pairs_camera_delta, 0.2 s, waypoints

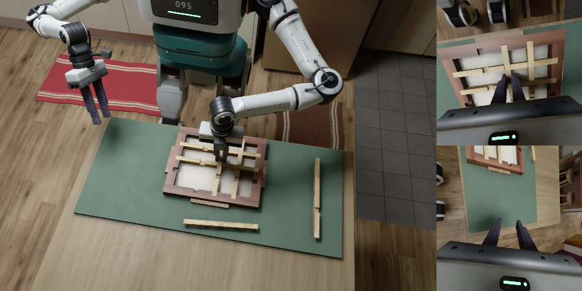R -365 -88 1200, 16 87 46, -36 48 -80, 40. L 10 41 1258, 0 52 85, 99 15 -9, 13. Base. Camera 1132, 0 -52 -85

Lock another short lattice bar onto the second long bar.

R: position x=+0 y=+1 z=-1 rotation rx=+0.1 ry=+0.0 rz=+0.0 | L: position x=+0 y=+0 z=+1 grip=+19 | base forward=+0 left=+0 turn_left=+0.0
